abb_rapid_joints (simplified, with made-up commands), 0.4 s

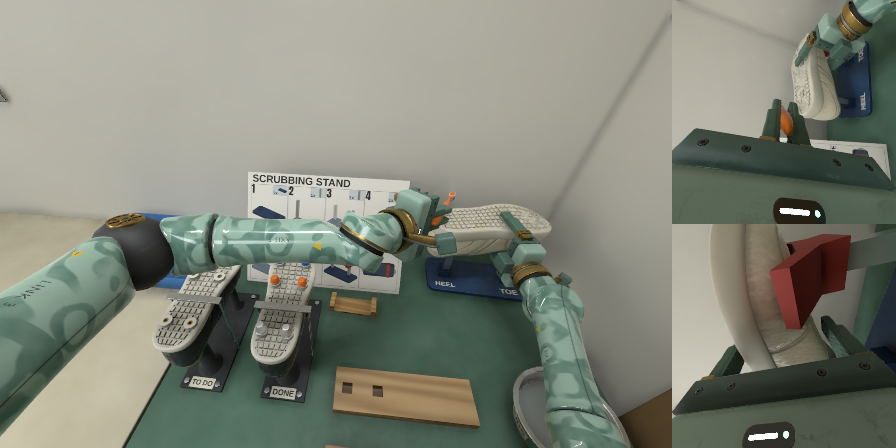R joints 32 6 11 64 93 -26 10, 706 -310 974, 99 16 -1, 0 -2 -100, 98. L joints 80 15 -89 94 16 -43 1, 575 -125 1113, 70 -68 -23, -22 10 -97, 10. Torso joints 380. Base. Head 8 39. Camera 137 12 1428, 77 11 -63, 14 -99 0
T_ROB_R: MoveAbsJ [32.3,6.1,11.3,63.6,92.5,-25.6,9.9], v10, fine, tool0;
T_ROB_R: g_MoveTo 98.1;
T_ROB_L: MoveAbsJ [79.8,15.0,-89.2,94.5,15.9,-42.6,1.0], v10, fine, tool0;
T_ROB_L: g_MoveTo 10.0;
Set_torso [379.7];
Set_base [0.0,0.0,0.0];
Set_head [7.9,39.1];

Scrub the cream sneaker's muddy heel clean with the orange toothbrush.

T_ROB_R: MoveAbsJ [32.5,6.2,11.2,63.4,92.5,-25.8,10.1], v10, fine, tool0;
T_ROB_R: g_MoveTo 73.7;
T_ROB_L: g_MoveTo 0.0;
